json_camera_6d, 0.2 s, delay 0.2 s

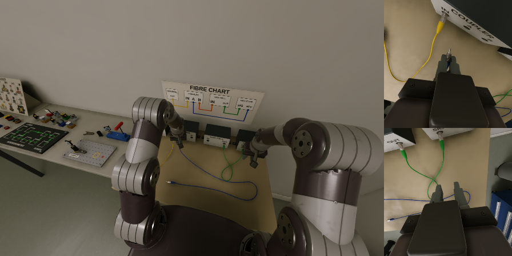R 300 157 685, 5 55 83, 97 18 -17, 30. L -81 93 826, -2 54 84, 100 -4 4, 11. Base. Camera 1608, 0 -71 -71
{"right": {"position": [0.300, 0.157, 0.685], "rotation": [0.245, -0.814, 0.527, 0.968, 0.180, -0.172], "gripper": 0.030}, "left": {"position": [-0.081, 0.093, 0.826], "rotation": [-0.057, -0.842, 0.536, 0.998, -0.039, 0.044], "gripper": 0.011}, "base": [0.000, 0.000, 0.000]}

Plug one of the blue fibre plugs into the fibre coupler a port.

{"right": {"position": [0.300, 0.157, 0.685], "rotation": [0.245, -0.814, 0.527, 0.968, 0.180, -0.173], "gripper": 0.030}, "left": {"position": [-0.073, 0.086, 0.865], "rotation": [0.211, -0.828, 0.519, 0.977, 0.155, -0.149], "gripper": 0.000}, "base": [0.000, 0.000, 0.000]}
